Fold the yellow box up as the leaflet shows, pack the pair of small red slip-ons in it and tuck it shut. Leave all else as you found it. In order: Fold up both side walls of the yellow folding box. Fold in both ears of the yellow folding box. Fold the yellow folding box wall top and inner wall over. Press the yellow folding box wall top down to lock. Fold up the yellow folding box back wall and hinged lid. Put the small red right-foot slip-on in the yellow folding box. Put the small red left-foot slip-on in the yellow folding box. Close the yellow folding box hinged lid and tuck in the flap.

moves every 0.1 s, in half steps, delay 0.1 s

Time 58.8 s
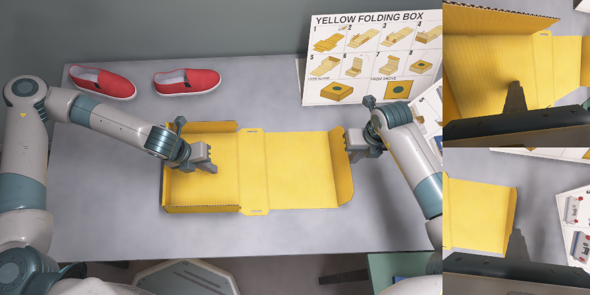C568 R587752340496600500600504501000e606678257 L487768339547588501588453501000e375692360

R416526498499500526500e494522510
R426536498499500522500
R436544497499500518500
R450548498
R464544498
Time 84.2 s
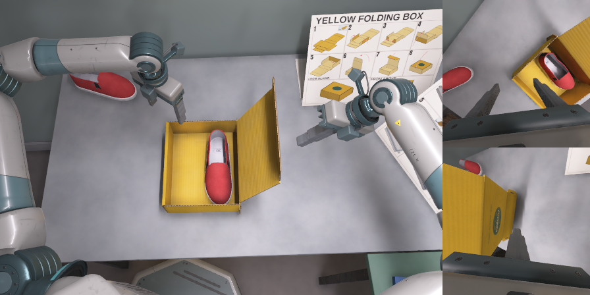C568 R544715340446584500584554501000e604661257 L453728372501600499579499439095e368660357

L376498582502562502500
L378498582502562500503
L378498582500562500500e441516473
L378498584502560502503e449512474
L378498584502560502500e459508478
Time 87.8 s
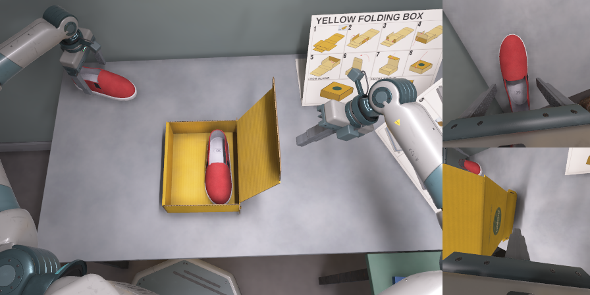C568 R544715340446584500584554501000e604661257 L386757419500600500474500404111e342679347

L500498496500500500460
L500498496500500500460
L500498498500500500460
L500498498500500500490
L500498498500500500490
L500498498500500500490
hold
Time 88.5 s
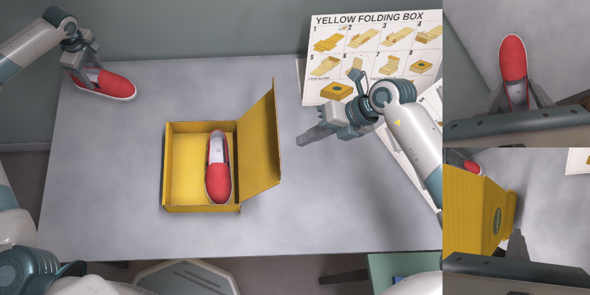C568 R544715340446584500584554501000e604661257 L386757419500600500474500404068e342679346

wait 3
L500484498
L500462498
L502420498
L504384496
L508358490500496500500e504446498
L513354479500492500500e506442500
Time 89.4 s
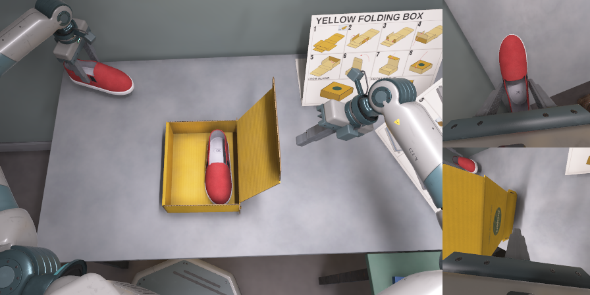C568 R544715340446584500584554501000e604661257 L386745419500600500474500404068e341675346

L532368456500478500500e500444494
L551390432500464500500
L570420407500452500500
L581444390498444500500
L587460384498440500500
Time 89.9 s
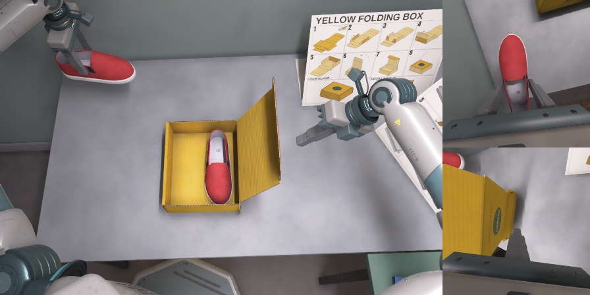C568 R544715340446584500584554501000e604661257 L395721408500600501495501400068e339665343

L590464382498438498500
L590466380498436498500e512474503
L590468378498436498500
L590468380498436498500
L590472380498438498500
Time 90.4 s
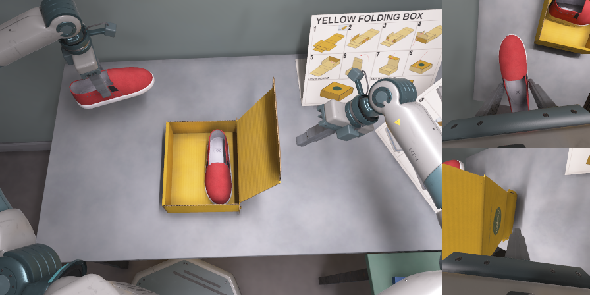C568 R544715340446584500584554501000e604661258 L413714383499600502540502408068e339661342

L595478383496436498500
L599490385496436498500e557464527
L605506391498434498500
L609520397498434498500
L611536403498436498500
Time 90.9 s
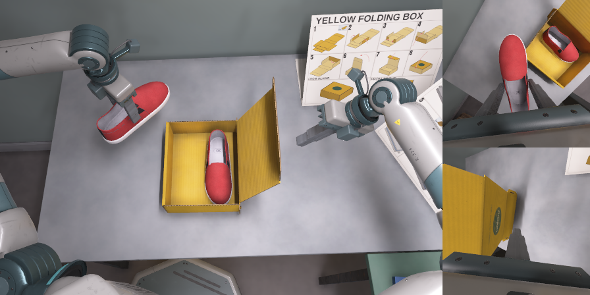C568 R544715340446584500584554501000e604661258 L431711362499600501573501432068e348654346

L614546410498436498500
L614554414498436498500e618482540
L614554414500436498500e628486538
L612554417500438498500e634486532
L604548421500444498500
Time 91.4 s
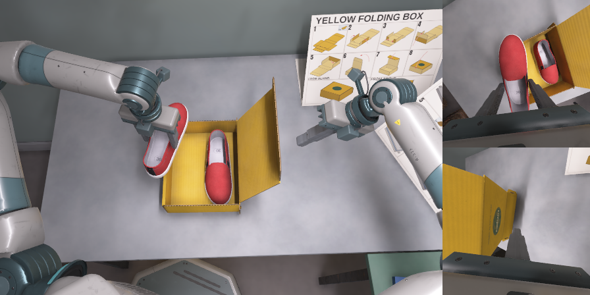C568 R544715340446584500584554501000e604661258 L454721344499600501596501473068e370649355

L575536442498460498500
L544520466498476496500
L517508485
hold
hold
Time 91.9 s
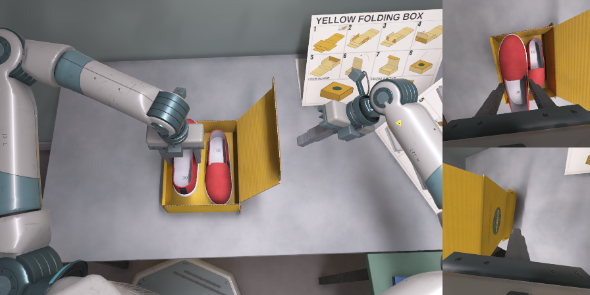C568 R544715340446584500584554501000e604661257 L468728333500600500600500500068e388648358

hold
hold
hold
hold
L496500500
hold
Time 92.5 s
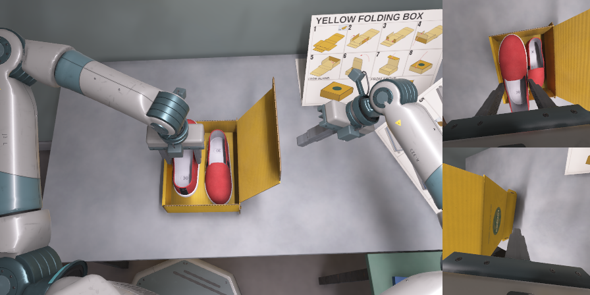C568 R544715340446584500584554501000e604661257 L468728333500600500600500500068e388648358

hold
hold
hold
L498540498
L496582498502498500500
L496616498
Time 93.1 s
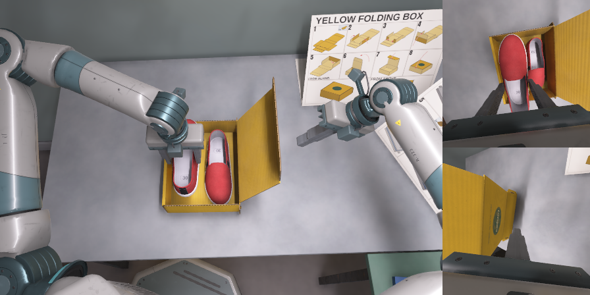C568 R544715340446584500584554501000e604661257 L468728333500600500600500500068e388649358

L498616498
L498600498500500500500
L498578498e512550509
L498554498
L498536498
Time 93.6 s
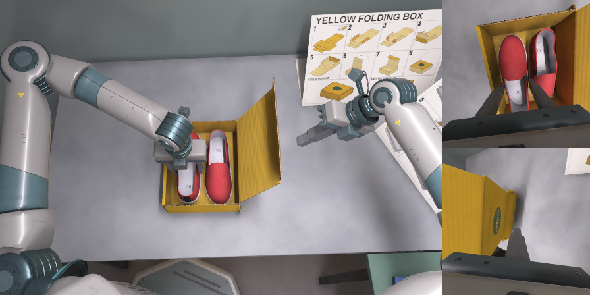C568 R544715340446584500584554501000e604661257 L468752333500600500600500501068e391663362

L498518498
L498508498500500500514
L498500498500500500511
hold
hold
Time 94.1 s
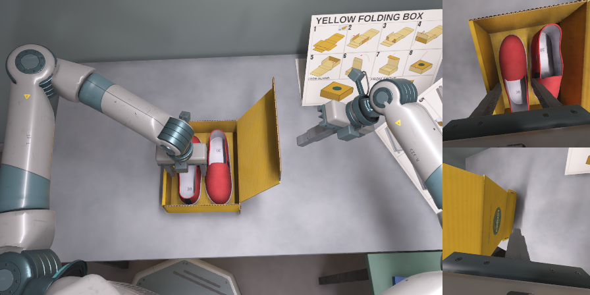C568 R544715340446584500584554501000e604661257 L468757333500600500600500501082e391666362

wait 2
L498496498
L498480498
L498458498
L498426500
L498400500500500500497
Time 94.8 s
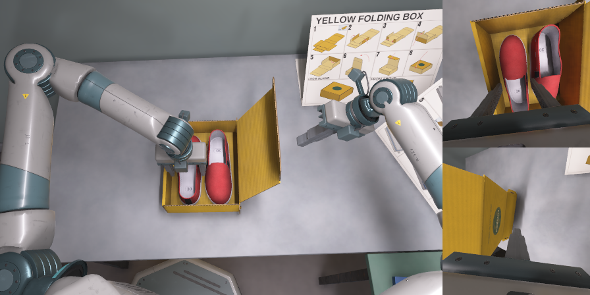C568 R544715340446584500584554501000e604661257 L468755333500600500600500501079e391665362

L494382500e481426483
L486374501500500498484
L462382502500500496500
L434396507500500492480
L408414510499500488500
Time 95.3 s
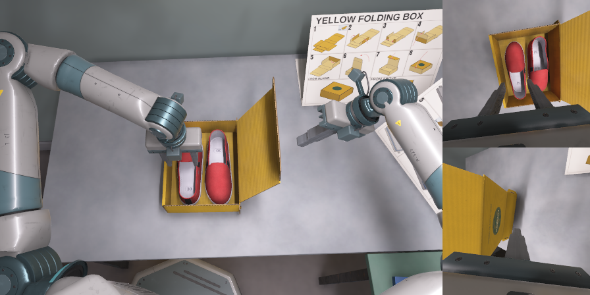C568 R544715340446584500584554501000e604661257 L466731334501600500600499501060e385650358

L393426513499500486480
L387432513499500486500
L387434513499500486480e345514433
L391438513499500486500e354520427
L398442513501500488500e372524428
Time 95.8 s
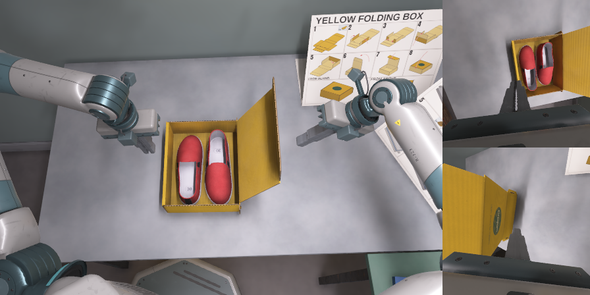C568 R544715340446584500584554501000e604661257 L447716336510599500599490501006e353649348

L426458508500500492500e413518446
L456476504
L484490501500500500500
hold
hold
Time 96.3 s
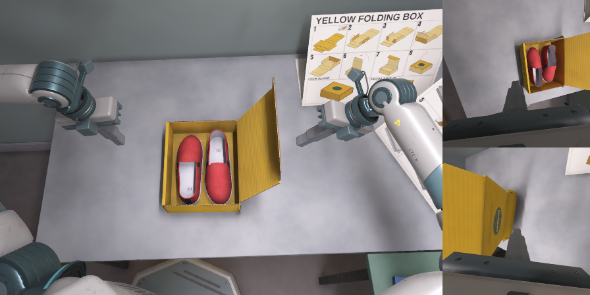C568 R544715340446584500584554501000e604661258 L431707339518598500598482501000e335652337

hold
hold
R466498498500500502500
R434502497
R406504496
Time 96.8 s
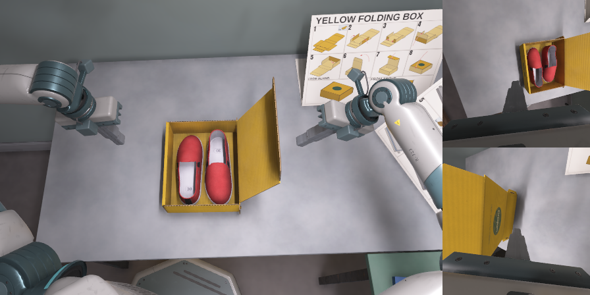C568 R543715340446584500584554501000e604661258 L431707339517598500598483501000e335652337

R400500497500500502500
R402486497
R406472496e474478535
R408466496e470470537
R406468496e466470540
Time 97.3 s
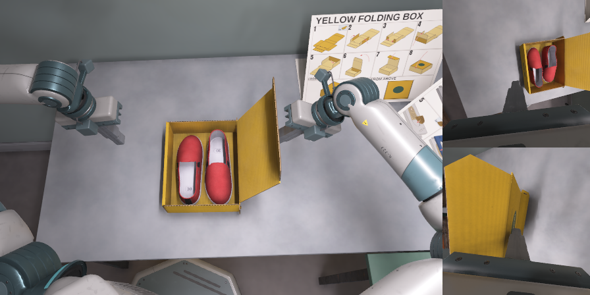C568 R523714340445583500583555500000e600659264 L431707339517599500599483501000e335652337

R402476495e464474542
R400486497 L502498498
R400498495 L512492497500500502500
R402508497 L524486497500500506500
R406520496 L534480498500500510500
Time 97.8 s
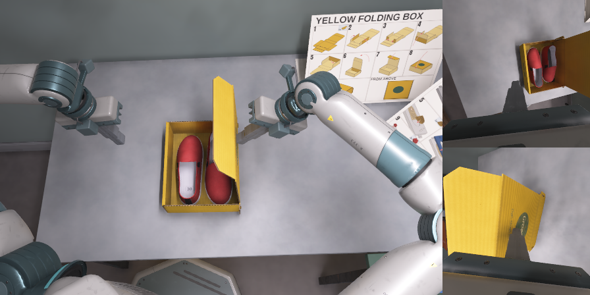C568 R505710340445584500584555501000e593653272 L431707339517599500599483501000e336652338

R408530496 L540478498500500510500
R414542496 L540478498500500510500
R416552494 L538480496500500510500
R424560496 L538478496500500510500
R432564495 L538482496500500510500
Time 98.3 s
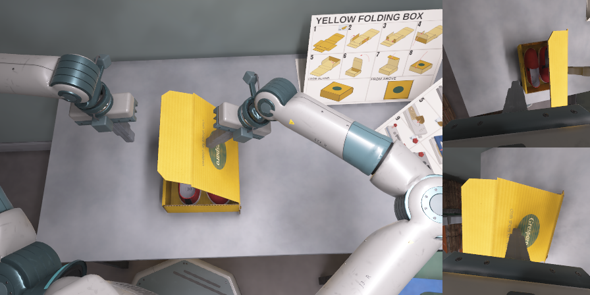C568 R484717340445583500583555500000e584654283 L438703339510599500599490501000e348645343

R454548496e471518531 L538502496
Re485510517 L536524498500500504500
L532544498
L526552497
L516556497
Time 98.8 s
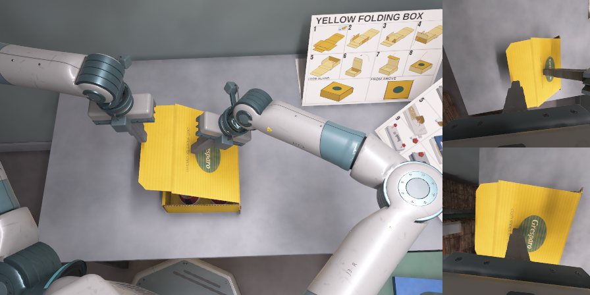C568 R475726339445583500583555500000e579657288 L445704339505600500600495501000e359642348

R504498498 L508556498
R518496497500500496500 L502546496
R540498498500500490500 L500534498
R572520499501500480500 L500528498500500496500
R594542500501500470500 L502528498499500488500
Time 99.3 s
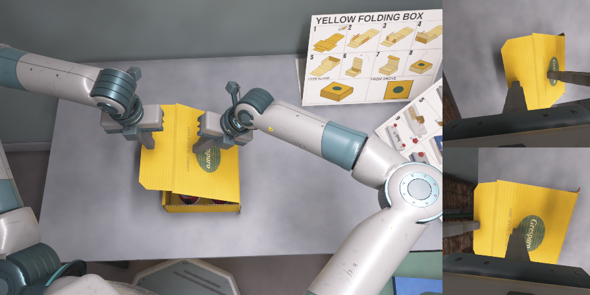C568 R477726339446584500584554500000e579656288 L448716339505600500600495501000e361647351

R586556498500500466500 L506534498500500468500
R560552499500500468500 L510536498502500448500e386576461
R528536499501500476500 L510532498501500440500e371584448
R506520498 L510526498501500444500
R500510498 L514522497500500464500
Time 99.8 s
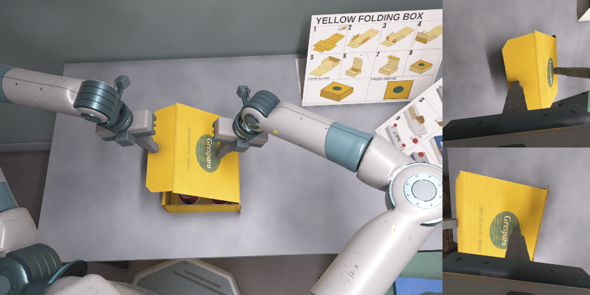C568 R491735340464593500593536501000e579652287 L449723339529596500596471501000e345658346

R500506498 L520524497
R500504498 L526526497500500494500
R498506498 L526526499
R496508498 L522524499
R494508498 L520520499
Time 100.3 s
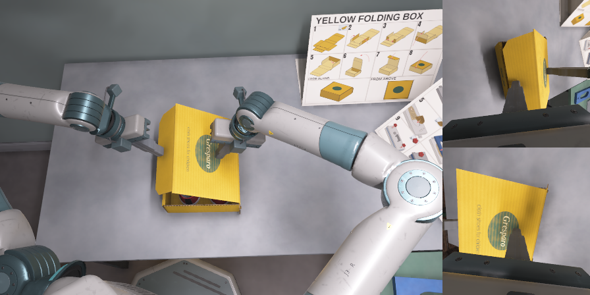C568 R491736340466594500594534501000e578652288 L452728339544590501590456501000e339666343

R494508498 L518518497
R494508498 L514516497
hold
hold
hold
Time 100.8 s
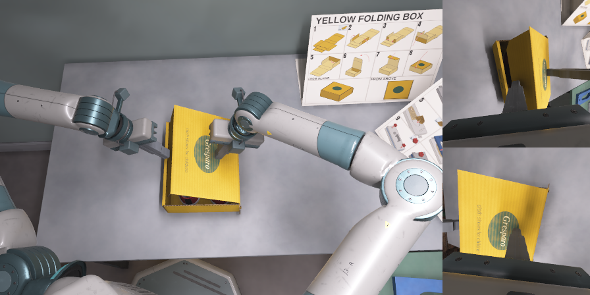C568 R490737340466594500594534501000e577652288 L455732339544590501590456501000e342668346

hold
R494508498 L500508498
R492512496 L498520498
R490516496 L494530498
R490518496 L494532498
R492518498 L494530498
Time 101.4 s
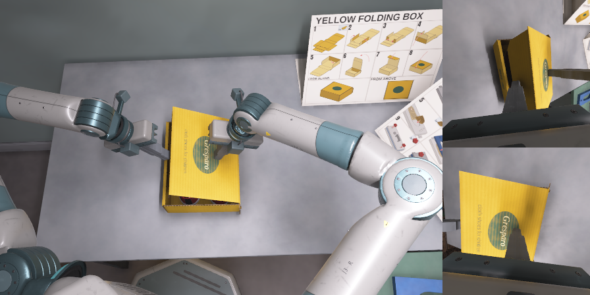C568 R490738340467594500594533501000e577653289 L455735339544590500590456501000e341670346

R492516498 L494528498
R494514498 L494526498
R494514498 L494524498
L494520498
R496510498 L492514498
